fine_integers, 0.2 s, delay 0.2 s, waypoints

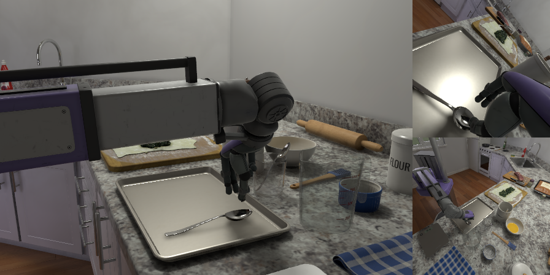R 456 496 65, 8 2 -100, -68 73 -4, 27, tips 15 26 122, 23 69 123, 6 68 123, -9 31 78, -18 32 70. Camera 652 -182 366, -35 90 -26, 93 36 0
45613,49619,6472,-11296,28473,-140,2728,1519,2632,12172,2328,6874,12331,617,6847,12317,-877,3119,7813,-1846,3202,6990

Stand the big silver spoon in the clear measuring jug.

45324,49796,4244,-11259,28434,-152,2765,1510,2663,12178,2327,6880,12331,569,6780,12292,-905,3118,7723,-1802,3241,6968
